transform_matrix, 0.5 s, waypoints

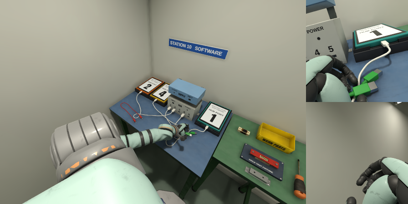R 474 -218 258, 77 34 -54, 61 -63 48, 14, tips 14 21 91, 14 58 91, 5 36 63. L 457 310 4, 40 -39 -83, -84 -51 -17, 13, tips 14 -22 90, 14 -57 92, 6 -37 62. Base. Head 55 42. Camera 61 69 672, 40 62 -68, 82 -57 -4
right matrix: 0.173 0.611 0.772 0.474 0.699 -0.629 0.341 -0.218 0.694 0.481 -0.536 0.258; gripper: 0.014; thumb: 0.014 0.021 0.091; index: 0.014 0.058 0.091; middle: 0.005 0.036 0.063
left matrix: 0.354 -0.844 0.403 0.457 -0.766 -0.509 -0.393 0.310 0.537 -0.169 -0.826 0.004; gripper: 0.013; thumb: 0.014 -0.022 0.090; index: 0.014 -0.057 0.092; middle: 0.006 -0.037 0.062
base: 0.000 0.000 0.000
head: 0.967 0.725

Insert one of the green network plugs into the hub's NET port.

right matrix: 0.173 0.611 0.773 0.474 0.699 -0.629 0.341 -0.218 0.694 0.481 -0.536 0.258; thumb: 0.014 0.021 0.090; middle: 0.005 0.037 0.062
left matrix: 0.336 -0.859 0.386 0.456 -0.771 -0.487 -0.410 0.311 0.540 -0.160 -0.826 0.003; thumb: 0.014 -0.021 0.090; index: 0.014 -0.058 0.091
head: 0.966 0.725
